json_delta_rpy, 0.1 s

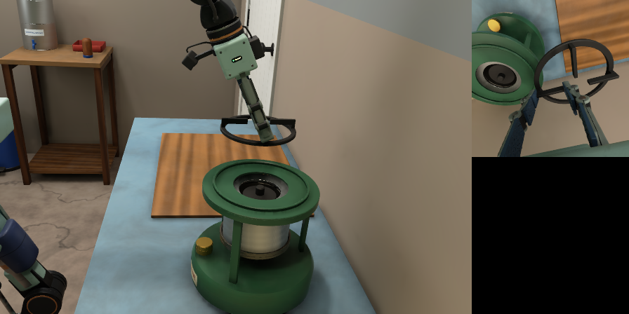R 650 -45 275, 42 0 -91, -1 100 0, 54. Base. Camera 497 -784 568, 13 89 -44, 99 -11 7

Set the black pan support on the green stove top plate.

{"arm": {"position": {"x": -2.2, "y": -22.6, "z": 7.9}, "grip": 0.32}}
